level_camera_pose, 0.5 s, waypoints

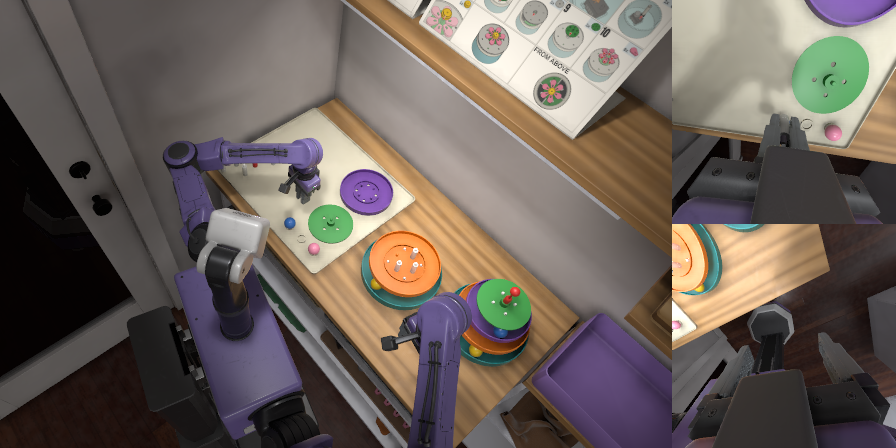R 255 1001 316, 0 100 0, 43 0 -90, 94. L 3 1251 880, -1 100 0, 65 1 -76, 15. Base. Camera 1367, 7 84 53, 100 -8 0
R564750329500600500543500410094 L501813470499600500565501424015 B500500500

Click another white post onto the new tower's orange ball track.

L547807444500600500565500424000
